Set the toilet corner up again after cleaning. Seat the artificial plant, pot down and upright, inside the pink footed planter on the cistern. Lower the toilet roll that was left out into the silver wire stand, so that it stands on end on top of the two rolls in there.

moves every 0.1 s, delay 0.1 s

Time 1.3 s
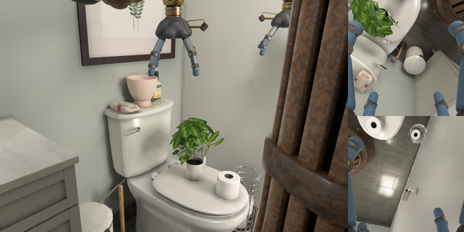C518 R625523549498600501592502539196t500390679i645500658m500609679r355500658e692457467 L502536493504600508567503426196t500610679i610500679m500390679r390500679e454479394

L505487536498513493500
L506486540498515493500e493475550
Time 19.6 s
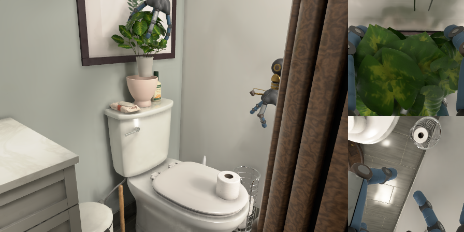C518 R625611549498600501592502539053t500463679i646500658m500536679r354500658e692545467 L468501590460589521493474596183t500602680i599501682m500399680r400501680e474446472

Lt498490503
Lt498490502
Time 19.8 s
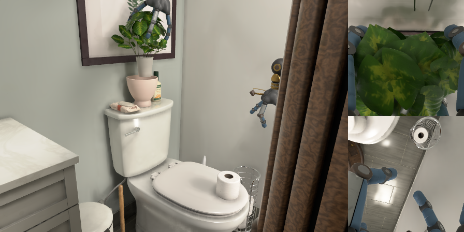C518 R625610549498600501592502539053t500463679i646500658m500536679r354500658e692545467 L468501590460589521493474596184t500602681i599501682m500399680r400501680e474446472

Lt498490502r519497504
L499499498t498490502
L498504498t498490502
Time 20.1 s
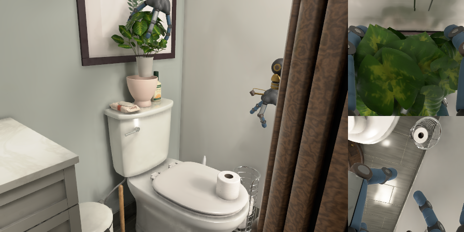C518 R625610549498600501592502539053t500463679i646500658m500536679r354500658e692545467 L468501590460589521493474596183t500602681i599501682m500399680r400501680e474446472

L498511499t498490502
L496520500t498490502
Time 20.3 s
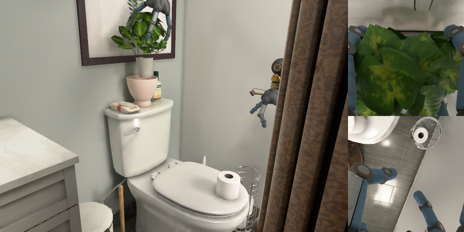C518 R625610549498600501592502539053t500463679i646500658m500536679r354500658e692545467 L468503590460589521493474596183t500602680i599501682m500399680r400501680e474447472

L495527500t498490503m496521505
L494531500t498491503e502518505
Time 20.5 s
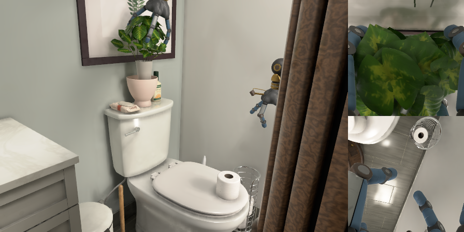C518 R625610549498600501592502539053t500463679i646500658m500536679r354500658e692545467 L467508591460589521493474596183t500601680i599501682m500399680r400501680e473449473

L494530501t498491503e504518506
L496528500t498490502e505518507
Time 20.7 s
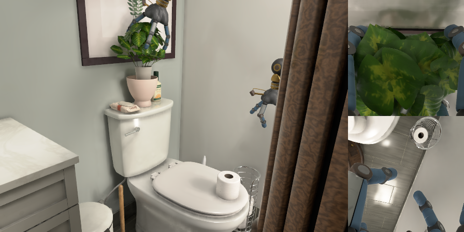C518 R625610549498600501592502539053t500463679i646500658m500536679r354500658e692545467 L466515591460589521493474596184t500602681i599501682m500399680r401501681e472452473

L497527500t498490502
L496523500t498490502
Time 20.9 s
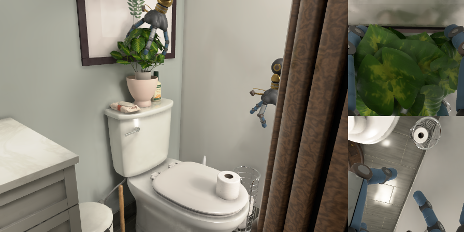C518 R625610549498600501592502539053t500463679i646500658m500536679r354500658e692545467 L465522592460589521492474596184t500602681i599501682m500399680r401501681e472455474

L497520499t498490502
L498514498t498490502
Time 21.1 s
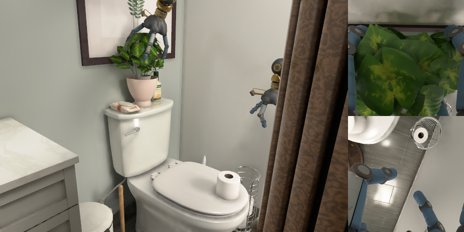C518 R625610549498600501592502539053t500463679i646500658m500536679r354500658e692545467 L464527592460589521493474596184t500602681i599501682m500399680r401501681e472459474

L499510498t498490502
L500506498t498491502
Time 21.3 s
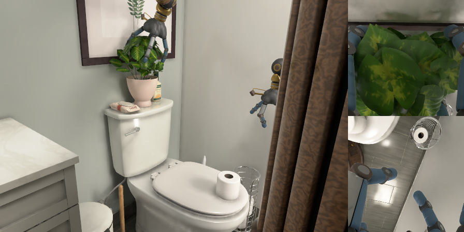C518 R625610549498600501592502539053t500463679i646500658m500536679r354500658e692545467 L464531592460589521493474596183t500602681i599501682m500399680r401500681e471461474

L500505498t498491502
R500498499 Lt498491502
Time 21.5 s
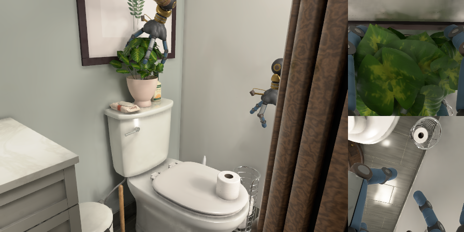C518 R625610549498600501592502539053t500463679i646500658m500536679r354500658e692545467 L464532593460589521493474596183t500602680i599501682m500399680r401500681e471462474

Lt498491502
Lt498490503
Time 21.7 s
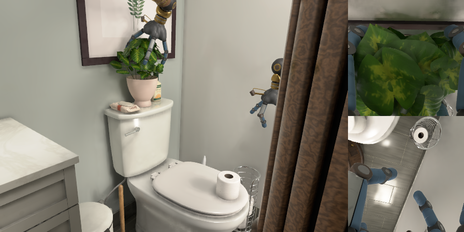C518 R625610549498600501592502539053t500463679i646500658m500536679r354500658e692545467 L464533593460589521493474596183t500602680i599501681m500399680r401501681e471462474

Lt498490503
L500499498t498490502
L500500498t498490502
L500501498t498490502
Lt498490502
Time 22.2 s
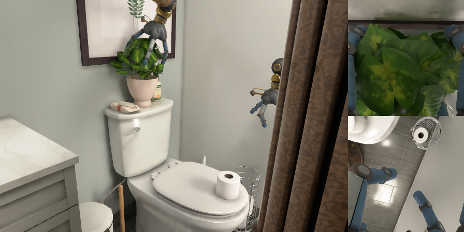C518 R625610549498600501592502539053t500463679i646500658m500536679r354500658e692545467 L464533593460589521493474596183t500602680i599501681m500399680r401500681e471463474

L499501498t498490503i495496502
Lt498490503
Lt498490503
R499499498 L499502498t498493502i496497501m496516504r514498504
R496500496500502500500 Lt499497501i499499501m499505502r505499502
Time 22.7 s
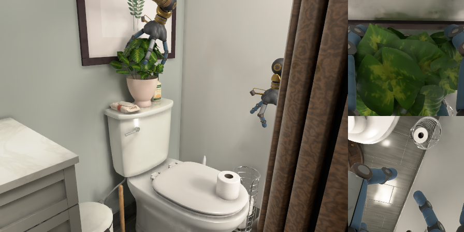C518 R625610549498600501592502539053t500463679i646500658m500536679r354500658e692545467 L464533593460589521493474596184t500602681i600501682m500399680r401501681e472463474

R493501492500505501500 Lt500501500i501500500m500499500r499500500
R488502487501509503500 Lt500501500
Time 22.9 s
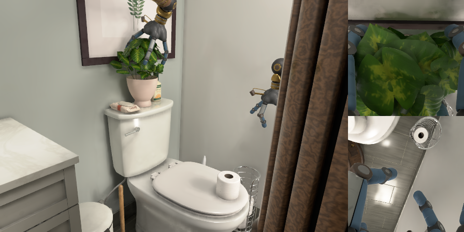C518 R624610549497600501592502538053t500463679i646500658m500536679r354500658e692545467 L464533593460589521493473596185t500603680i600502682m501398680r399501681e472463474

R484503482501512504500 Lt500501500i501499500m499500501r500500501
R481504478501515504500 Lt500502500m499500501r500500501
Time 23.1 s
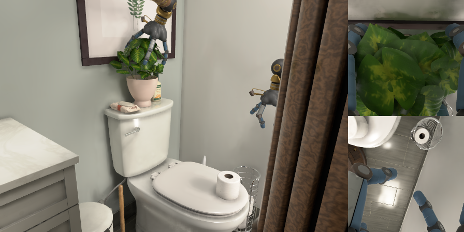C518 R622611546495600502595504532053t500463679i646500658m500536679r354500658e691548465 L464533593460589522493473596189t500604680i602502681m501396680r397501680e472463474

R479505476501516504500 Lt500503500r499500501
R478505476501517505500e487525478
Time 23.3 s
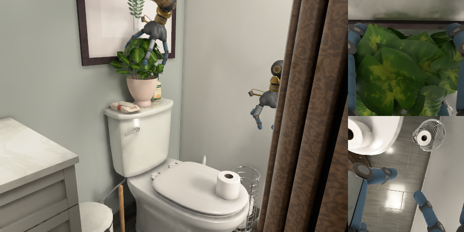C518 R617612542493600503597507521053t500463679i646500658m500536679r354500658e690552461 L464533593460589521493474596192t500606680i603502681m501394680r396501680e472463474

R477505476501517505500e484526476 L499500498m499503502r501499502
R477506475500517505500e484525475 L502495497i499499501
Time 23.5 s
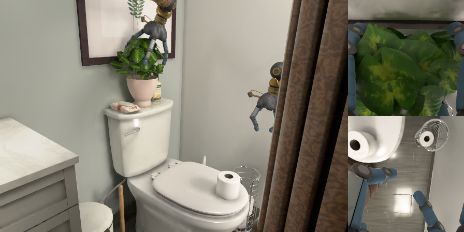C518 R612613537490599505599510509053t500463679i646500658m500536679r354500658e687557455 L464533592460589521493474596195t500608680i603502681m501393680r394501680e472463475

R477506475500517505500e485521476 L505488495i498498501
R478505475501517505500e494513481 L510476493m498504502
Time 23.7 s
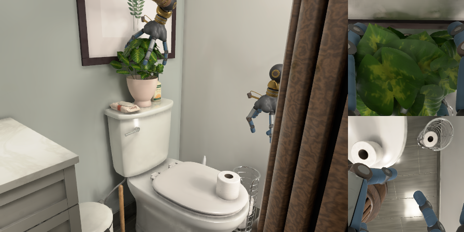C518 R607615533486599507599514495053t500463679i646500658m500536679r354500658e684563449 L465533592460589521493474596196t500608680i603502681m501393680r393501681e472462474

R479505475501517505500e496511482 L515466491t500499500r503499501
R479506474501516504500 L520463488i500501500m500501500r501500500
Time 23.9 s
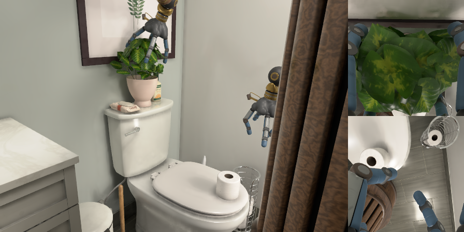C518 R602616528484598510597518482053t500463679i646500658m500536679r354500658e682567444 L466528591460589521493474596193t500608680i602501682m500395681r395500682e471459474

R478506474500516505500e490513480 L523465485t500501500i502501499m501498499r499500499e503479497
R477506475500517505500e495508484 L528473479t500502499i505500498m501496498r496500498e499479495
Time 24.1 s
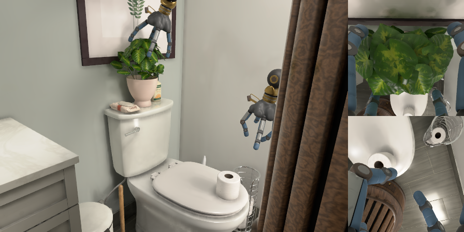C518 R597617523482597513593521470053t500463679i646500658m500536679r354500658e680570439 L471520589460589522493473596191t500607680i602500682m499397682r396500682e470455472

R478506475501517505500e493509483 L534480473t500502499i506499497m500495497r495500497e496482493
R478506475501517505500e496506486 L538487469i505499498m500496498r496500498e495486493
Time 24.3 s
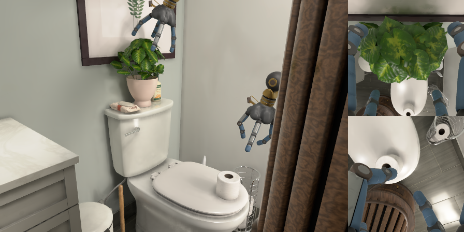C518 R592619518480597516587525459053t500463679i646500658m500536679r354500658e679572435 L477514584459589522493473596194t500608680i603501681m500395681r395500681e468449470

R478505475501517505500e498504490 L539492466i504499499m500497499e496488494
R479504477500516505500e501500496 L539495467r498500499e498490496
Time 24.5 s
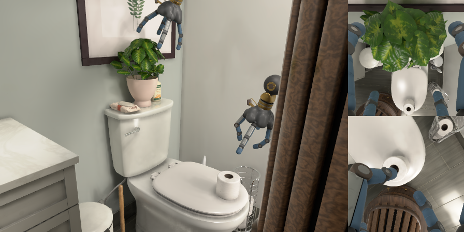C518 R586620513479596520580529448053t500463679i646500658m500536679r354500658e678574431 L485511578459589522493473596196t500609679i607500680m500393680r392500680e466445468

R480505478500515504500e499501497 L537496469e501493498
R484504481500512503500e500500500 L531496474e502495499
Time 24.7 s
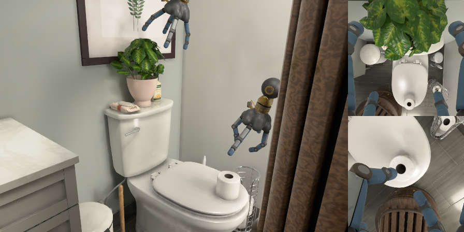C518 R581621508478595523572532438053t500463679i646500658m500536679r354500658e678574429 L493510570459589522493473596196t500609679i609500679m500391679r391500679e465442466

R486503484501510503500e502499504 L525498478e503497501
R491502489500507502500e503497506 L518498485i500500499e504498502
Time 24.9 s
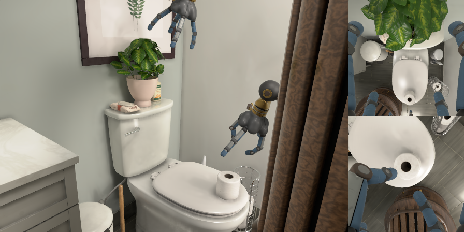C518 R577622504478594526564534431053t500463679i646500658m500536679r354500658e678574429 L499509564459589522493473596196t500610679i610500679m500391679r390500679e464440465

R494501493500504502500e501498506 L512498490
R497500496e501499504 L505499494
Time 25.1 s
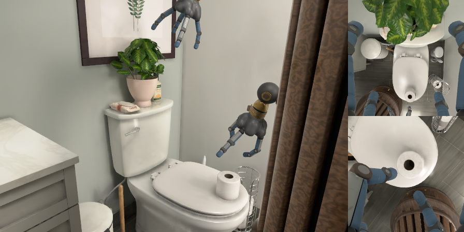C518 R575623502478594528560535428053t500463679i646500658m500536679r354500658e679573430 L503509561459589522493473596196t500609679i609500679m500391679r390500679e465439465

R499500498e499500502
R500500499500500500500e498500501
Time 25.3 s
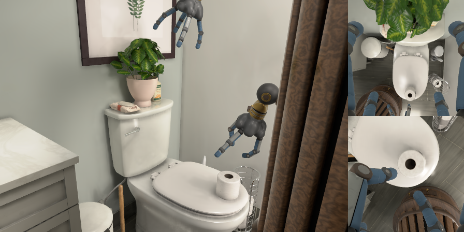C518 R574623501478593528558536427053t500463679i646500658m500536679r354500658e680573431 L505509559460589522493473596196t500610679i609500679m500391679r390500679e465438465

hold
hold
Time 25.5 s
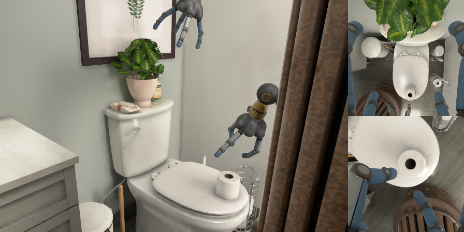C518 R574623501478593528558536427053t500463679i646500658m500536679r354500658e680573431 L505509559460589521493474596196t500610679i610500679m500391679r390500679e465438465

R500503499e498504501 L501503499e502506502
R500509499e498511501 L500510499e502513502
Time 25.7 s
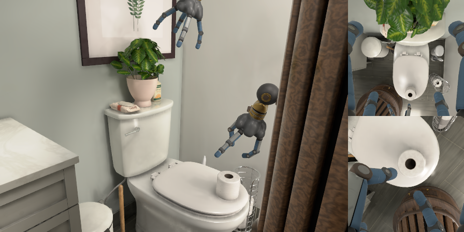C518 R574623501478593528558536427053t500463679i646500658m500536679r354500658e680573431 L505509559460589521493474596196t500610679i610500679m500391679r390500679e465438465

R500517499e498519501 L500517499e502520502
R500523500e498522501 L499522499e501525502
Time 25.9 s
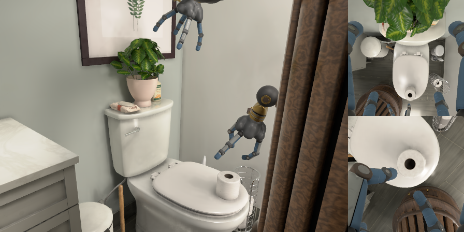C518 R574626501478593528558536427053t500463679i646500658m500536679r354500658e680575431 L505512559460589521493474596196t500610679i610500679m500391679r390500679e465441465

R500527500e499522500 L500527498e500528503
R500524499e499521500 L500524498e500526502
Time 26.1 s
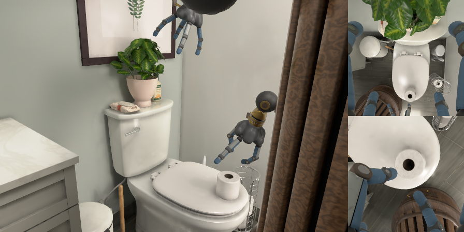C518 R574632501478593528558536427053t500463679i646500658m500536679r354500658e680579431 L505517559460589521493474596196t500610679i610500679m500391679r390500679e465446465

R500520499e498521501 L500519498e502523502
R500519499e498521501 L499518499e502522502
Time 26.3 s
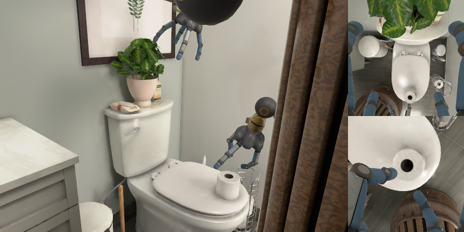C518 R574638501478593528558536427053t500463679i646500658m500536679r354500658e680584431 L505523559460589521493474596196t500609679i610500679m500391679r390500679e465451466

R500519499e498521501 L499519499e502522502
R500519499e498521501 L500520499e502523502
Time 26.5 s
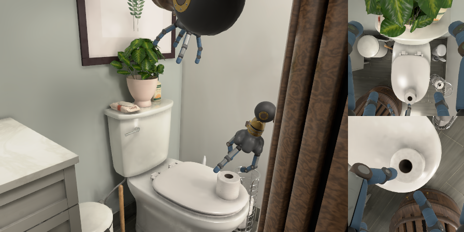C518 R574642501478593528558536427053t500463679i646500658m500536679r354500658e680588431 L505527559460589521493474596196t500609679i610500679m500391679r390500679e465455465

R500520499e498521501 L500520498e501523502
R500520499e498521501 L500519498e501523502
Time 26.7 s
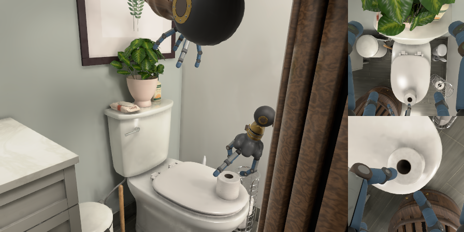C518 R574646501478593528558536427053t500463679i646500658m500536679r354500658e680593431 L505532559460589521493474596196t500609679i610500679m500391679r390500679e465460466

R500517499e498521501 L499517499e502521501
R500512499e497521501 L500512499e503518501
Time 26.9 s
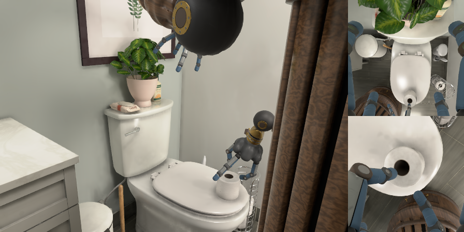C518 R574651501478593528558536427053t500463679i646500658m500536679r354500658e680597431 L505536559460589521493474596196t500609679i610500679m500391679r390500679e465464465

L500505499
hold
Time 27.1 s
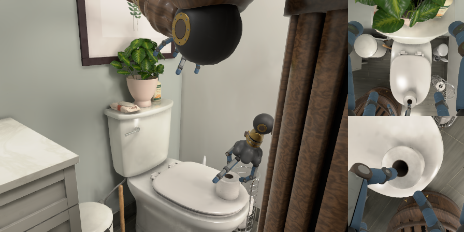C518 R574653501478593528558536427053t500463679i646500658m500536679r354500658e680602431 L505539559460589521493474596196t500609679i610500679m500391679r390500679e465468465

L500499498
R500501499
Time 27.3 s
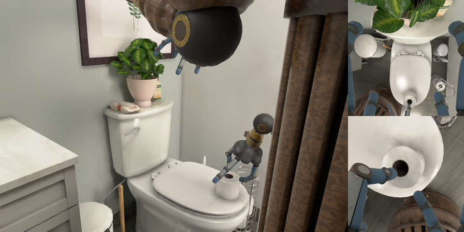C518 R574653501478593528558536427053t500463679i646500658m500536679r354500658e680603431 L505538559460589521493474596196t500609679i610500679m500391679r390500679e465468465

hold
R500501500
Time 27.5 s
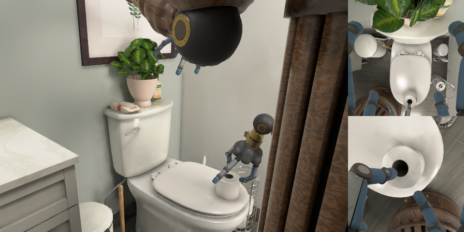C518 R574653501478593528558536427053t500463679i646500658m500536679r354500658e680602431 L505538559460589521493474596196t500609679i610500679m500391679r390500679e465468465

R500505500
R499511500
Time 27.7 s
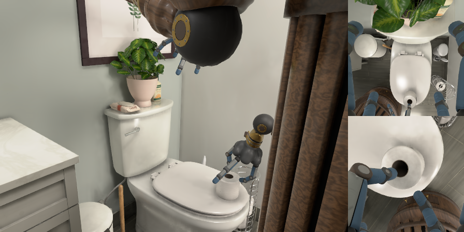C518 R574654501478593528558536427053t500463679i646500658m500536679r354500658e680602431 L505539559460589521493474596196t500609679i610500679m500391679r390500679e465468465

R499516500
R500517500
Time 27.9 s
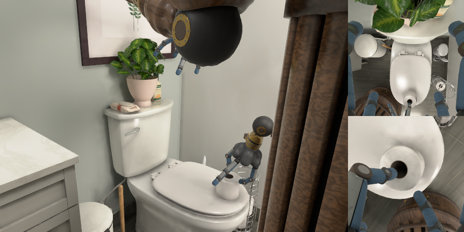C518 R574657502478593528558536427053t500463679i646500658m500536679r354500658e680602431 L505539559460589521493474596196t500609679i610500679m500391679r390500679e465468465

R500517500e498502497
R500517500e497503496
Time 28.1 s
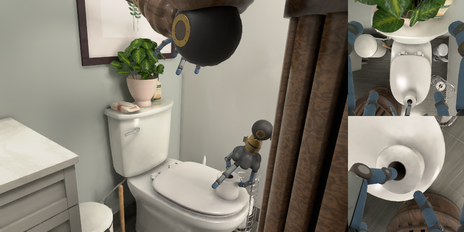C518 R574661502478593528558536427053t500463679i646500658m500536679r354500658e680602431 L505539559460589521493474596196t500609679i610500679m500391679r390500679e465468465

R500514499
R501512499
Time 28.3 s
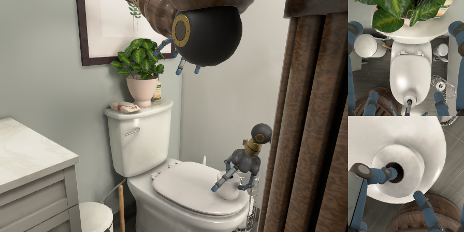C518 R574664502478593528558536427053t500463679i646500658m500536679r354500658e680603430 L505539559460589521493474596196t500609679i610500679m500391679r390500679e465468465

hold
R500502499
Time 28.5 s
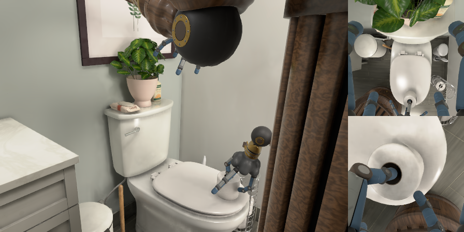C518 R574667502478593528558536427053t500463679i646500658m500536679r354500658e680603430 L505539559460589521493474596196t500609679i610500679m500391679r390500679e465468465

hold
hold
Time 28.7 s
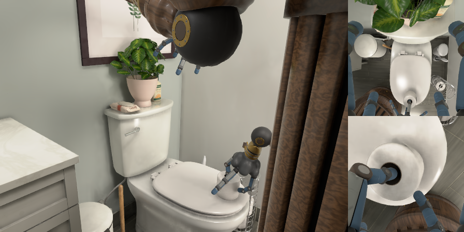C518 R574667502478593528558536427053t500463679i646500658m500536679r354500658e680603429 L505539559460589521493474596196t500609679i610500679m500391679r390500679e465468465

hold
hold
hold
R500500500
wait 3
Rt500505500m500495500
Rt500511500m500489500
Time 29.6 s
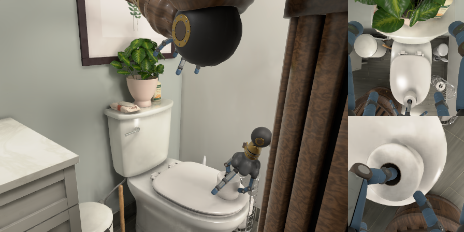C518 R574667502478593528558536427053t500463679i646500658m500536679r354500658e680603430 L505539559460589521493474596196t500609679i610500679m500391679r390500679e465468465

Rt500512500m500488500
Rt500512500m500487500
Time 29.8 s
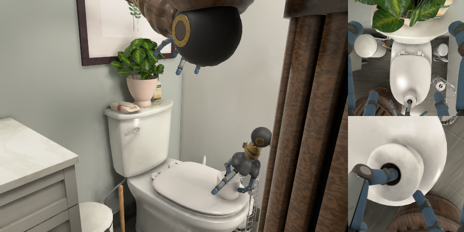C518 R574667502478593528558536427045t500468679i646500658m500533679r354500658e680603430 L505539559460589521493474596196t500609679i610500679m500391679r390500679e465468465

Rt500503499i499500501m500494498r501500501
Rt500505497i494500505m500491495r506500505
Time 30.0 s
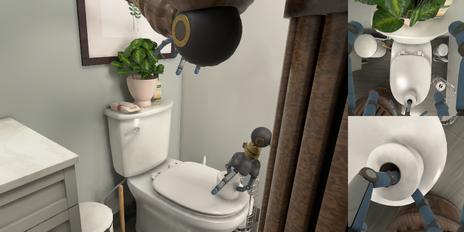C518 R574667502478593528558536427033t500474680i646500658m500527680r354500658e680603430 L505539559460589521493474596196t500609679i610500679m500391679r390500679e465468465

Rt500506495i492500506m500490493r508500506
Rt500509496i492500506m500488495r508500506
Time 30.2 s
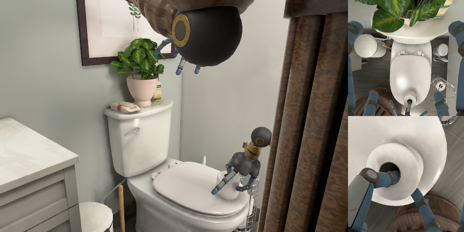C518 R574667502478593528558536427033t500474680i645500658m500526680r355500658e680603430 L505539559460589521493474596196t500609679i610500679m500391679r390500679e465468465

Ri492500506r508500506
Ri492500506m500489496r508500506
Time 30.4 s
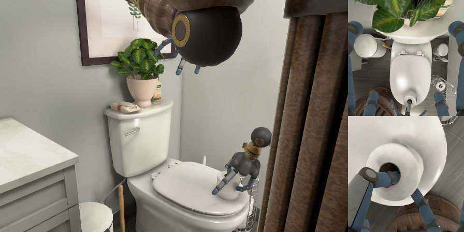C518 R574667502478593528558536427031t500475679i638500663m500525679r362500663e680603430 L505539559460589521493474596196t500609679i610500679m500391679r390500679e465469465

Ri492500505r508500505
R500496500i492500505r508500505
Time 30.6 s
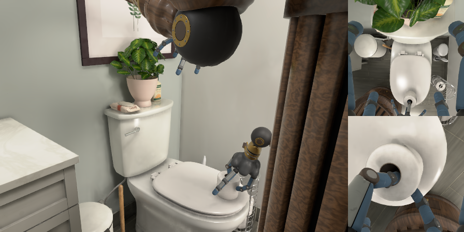C518 R574667502478593528558536427031t500475679i634500667m500525680r366500667e680603430 L505539559460589521493474596196t500609679i610500679m500391679r390500679e465468465

R500490500i492500505r508500505
R502482503500502500500i492500505m500488494r508500505
